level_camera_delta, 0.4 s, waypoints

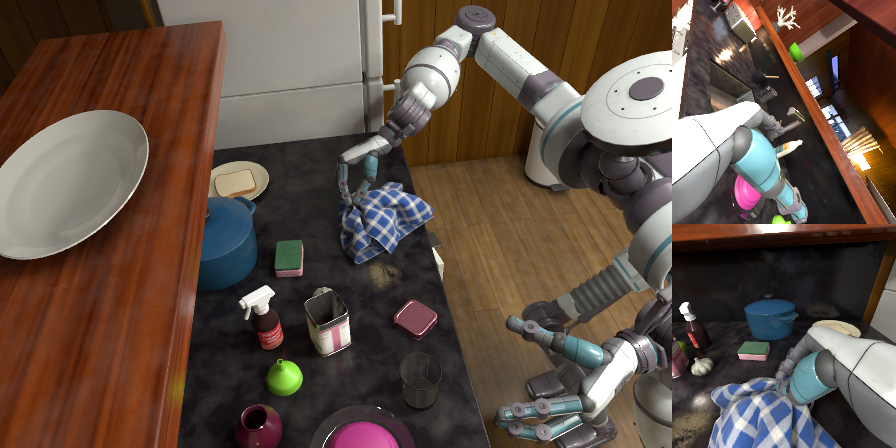R -23 922 1047, -15 82 -55, -99 -10 13, 0, tips 24 54 151, 30 71 155, 6 63 153. L 201 709 417, -96 3 29, 28 -14 95, 119, tips 21 13 152, 30 -130 154, 6 -130 154. Camera 1008, -5 69 72, 100 7 0

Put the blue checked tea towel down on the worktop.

R430512569500508500500t499512496i499486495m501498499 L500500500500500500500
